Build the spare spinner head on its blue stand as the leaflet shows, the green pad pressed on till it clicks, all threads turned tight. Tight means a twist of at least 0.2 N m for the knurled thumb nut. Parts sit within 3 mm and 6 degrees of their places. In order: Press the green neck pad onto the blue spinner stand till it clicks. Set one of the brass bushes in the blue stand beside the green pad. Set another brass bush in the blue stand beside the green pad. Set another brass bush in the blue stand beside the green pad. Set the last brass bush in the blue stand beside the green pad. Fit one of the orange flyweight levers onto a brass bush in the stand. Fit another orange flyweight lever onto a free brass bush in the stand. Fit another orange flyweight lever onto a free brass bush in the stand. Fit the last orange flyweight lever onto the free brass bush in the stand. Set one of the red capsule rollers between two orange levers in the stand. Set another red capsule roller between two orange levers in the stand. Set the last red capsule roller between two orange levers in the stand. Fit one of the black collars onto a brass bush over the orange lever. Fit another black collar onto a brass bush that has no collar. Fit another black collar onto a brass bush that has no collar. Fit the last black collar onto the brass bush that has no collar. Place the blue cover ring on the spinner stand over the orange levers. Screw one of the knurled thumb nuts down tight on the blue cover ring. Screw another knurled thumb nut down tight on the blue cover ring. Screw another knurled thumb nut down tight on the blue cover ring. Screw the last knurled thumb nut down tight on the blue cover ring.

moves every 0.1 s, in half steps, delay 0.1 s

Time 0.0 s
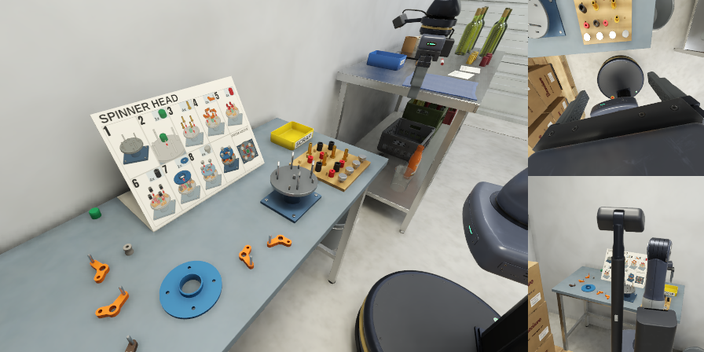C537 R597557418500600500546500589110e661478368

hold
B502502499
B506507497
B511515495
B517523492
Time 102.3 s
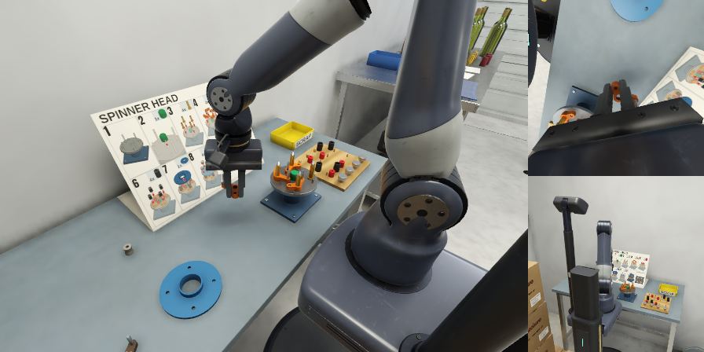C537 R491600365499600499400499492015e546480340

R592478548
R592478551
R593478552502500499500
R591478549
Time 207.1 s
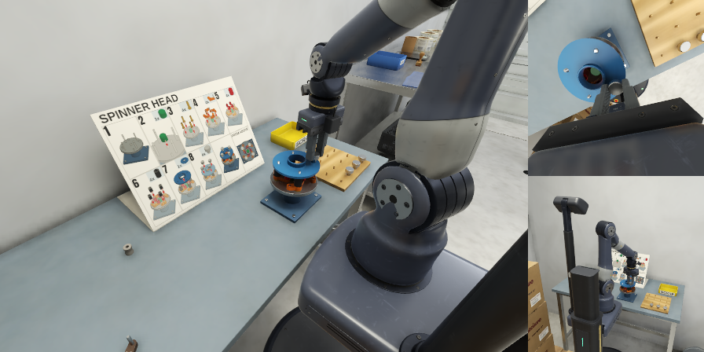C537 R534594393500600500590500543024e561478337

R500500500500610500500
R500500500500612500500
R500500500500608500500
R500500500500610500500
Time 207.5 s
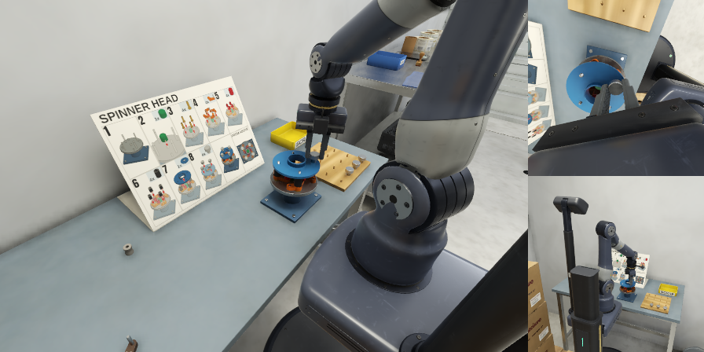C537 R534594393500600500593500463024e561478337

R500500500500612500500
R500500500500612500500
R500500500500610500500
R500500500500610500500
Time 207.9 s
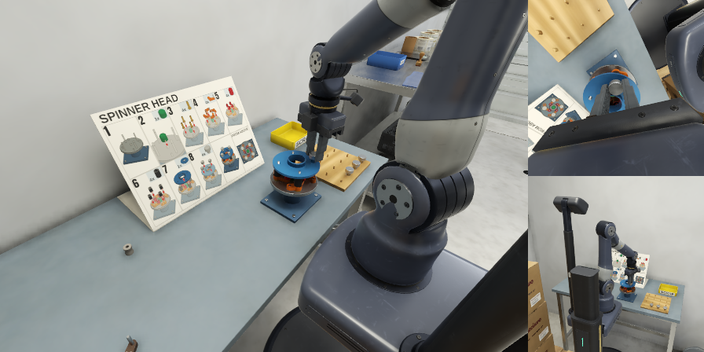C537 R534594393500600500536500407024e561478337

R500500500500610500500
R500500500500612500500
R500500500500612500500
R500500500500602500500
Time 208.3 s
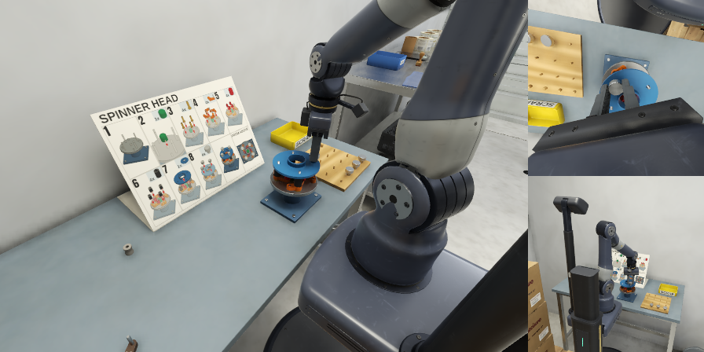C537 R534594393500600500456500410024e561478337

R500500500500564500500
R500500500500524500500
hold
hold
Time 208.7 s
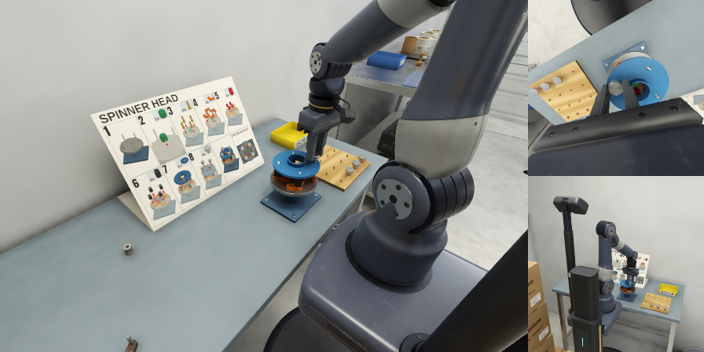C537 R534594393500600500425500434024e561478337

R500500500500450500511
R500500500500402500500
R500500500500382500500
R500500500500380500500
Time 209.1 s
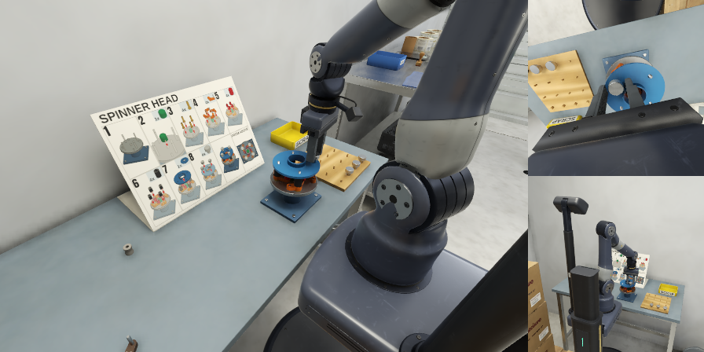C537 R534594393500600500463500407035e561478337

R500500500500382500500
R503498500500382500500
R503498500500382500500
R500500500500382500500
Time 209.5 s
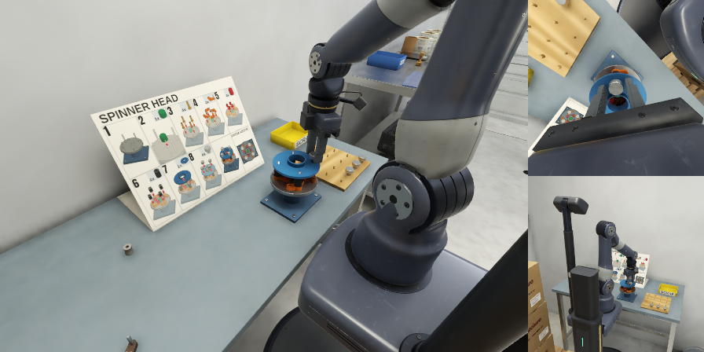C537 R534594393501600500548500412035e561478337

R500500500500380500500
R500500500500382500500
R500500500500382500500
R502500499500380500500
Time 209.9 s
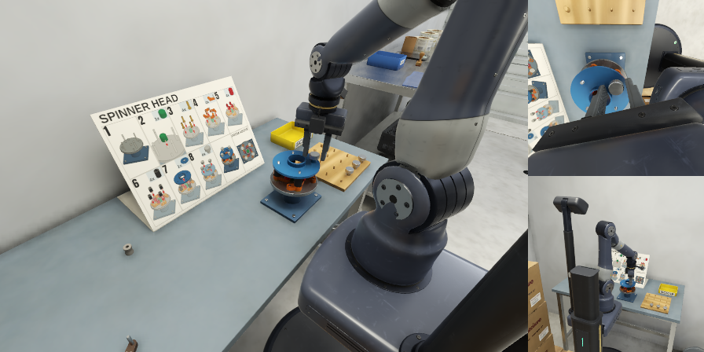C537 R534594393500600500598500482035e561478337

R503500500500380500500
R501500502500382500500
R500500500500382500500
R502500499500380500500
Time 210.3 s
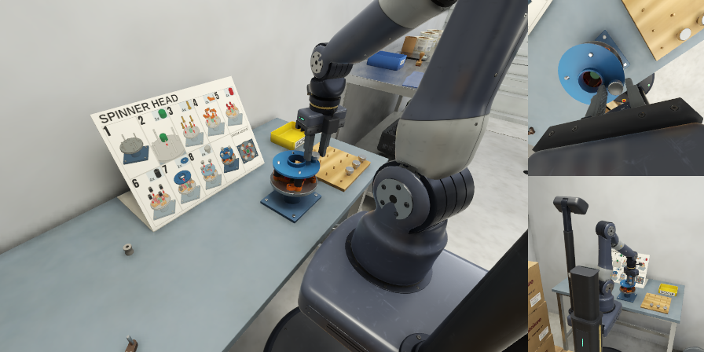C537 R534594393500600500575500566035e561478337

R502498499500382500500
R500498500502380499500
R500500503502382499500
R501500502499382498500
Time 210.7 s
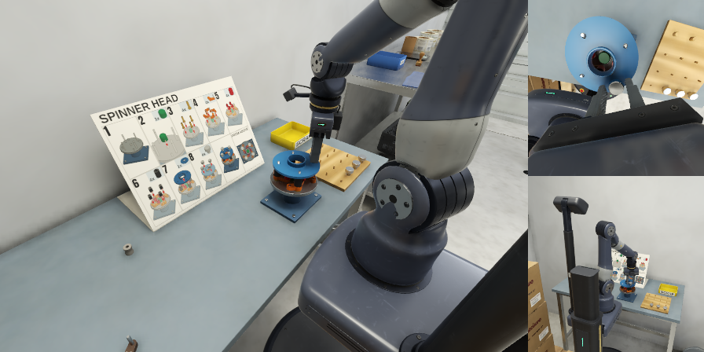C537 R534594393500600500496500600035e561478337

R500500500499380498500
R500500500500380500500
R500500500500380500500
R501500502500398500465
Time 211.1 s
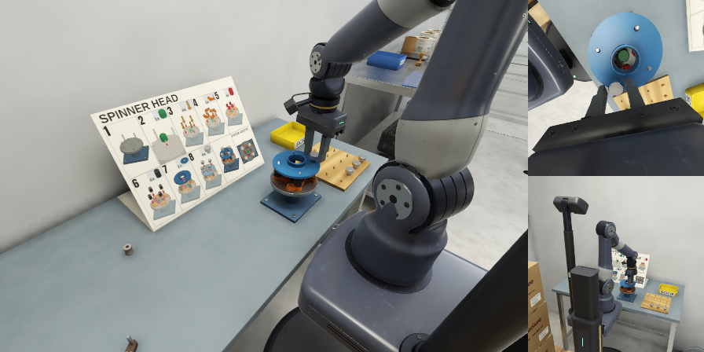C537 R534594393500600500420501560035e561478337

R501500502500480500500
R500500500501568502500
R500498500500612500500
R500498500500620500500
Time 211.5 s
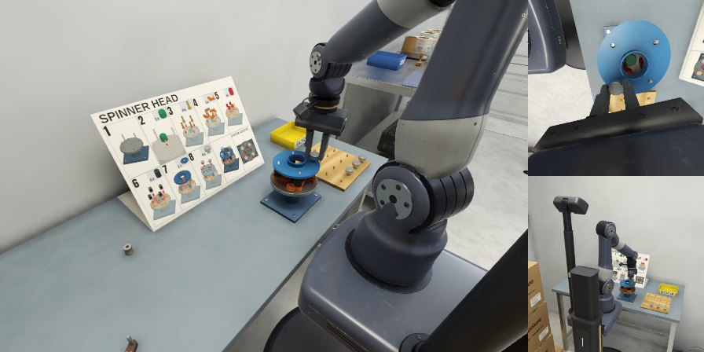C537 R534594393500600500422500563024e561478337

R500498500500620500500
R500500500500620500500
R500500500501620502500
R500500500501618502500
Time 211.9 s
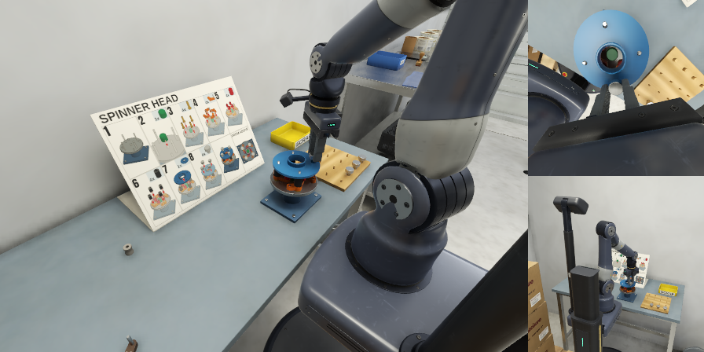C537 R535594393500600500500500600024e561478337

R500500500500620500500
R500500500500618500500
R500500500500620500500
R500500500500618500500
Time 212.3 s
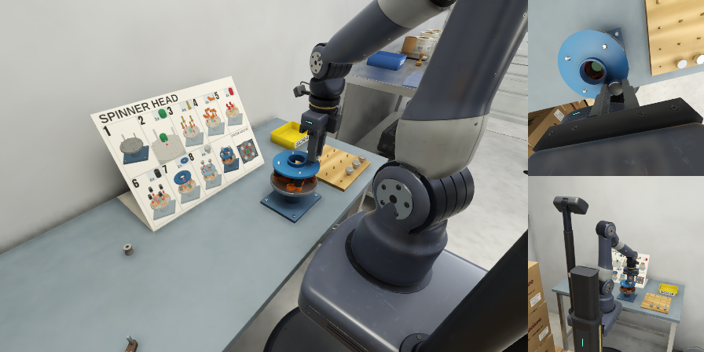C537 R534594393500600500578500562024e561478337

R500500500500618500500
R500500500500620500500
R500500500500620500500
R500500500500618500500
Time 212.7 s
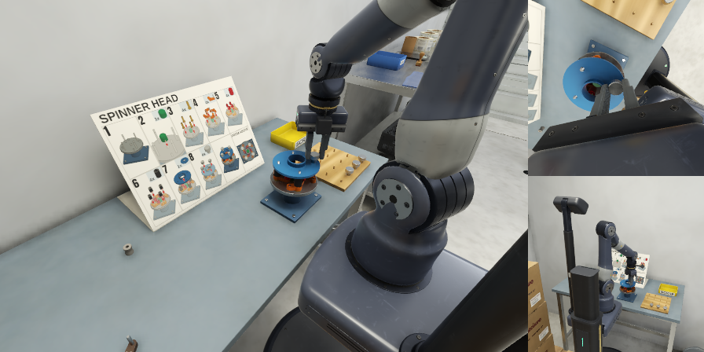C537 R534594393500600500598500479024e561478337

R500500500500620500500
R500500500500616500500
R500500500500618500500
R500500500500620500500
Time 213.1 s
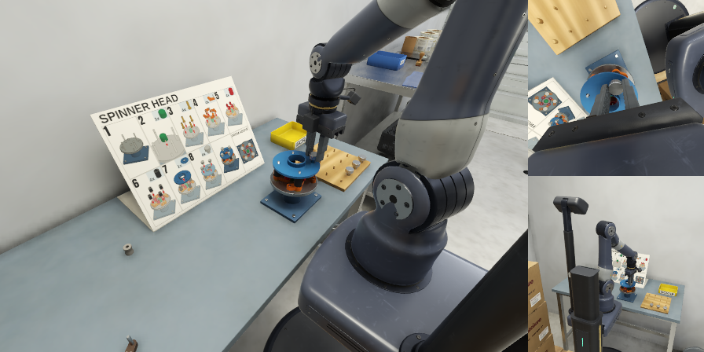C537 R534594393500600500546500411024e561478337

R500500500500620500500
R500500500500620500500
R500500500500620500500
R500500500500612500500
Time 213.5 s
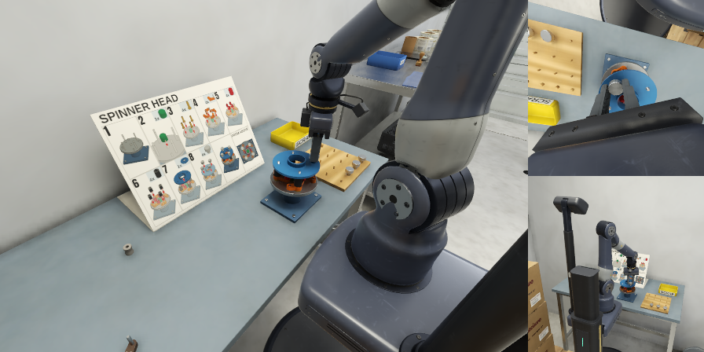C537 R534594393500600500459500409024e561478337

R500500500500568500500
R500500500500526500500
hold
hold
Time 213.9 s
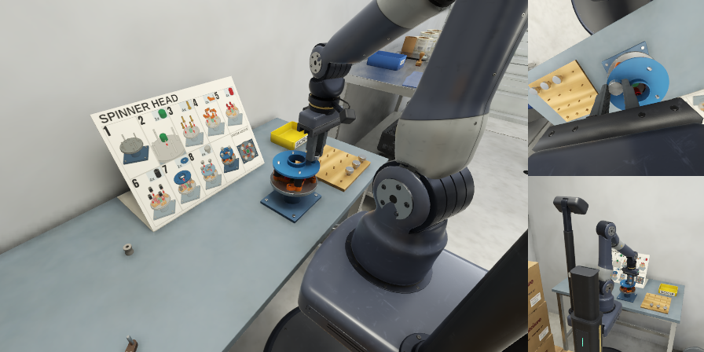C537 R534594393500600500425500433024e561478337

R500500500500450500511
R502500499500402500500
R502500499500382500500
R500500500500382500500
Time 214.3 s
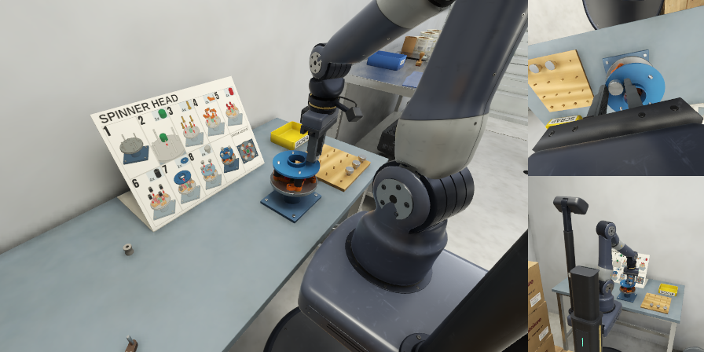C537 R534594393500600500463500407035e561478337

R500500500500380500500
R500500500500382500500
R500498500500382500500
R501498502500380500500
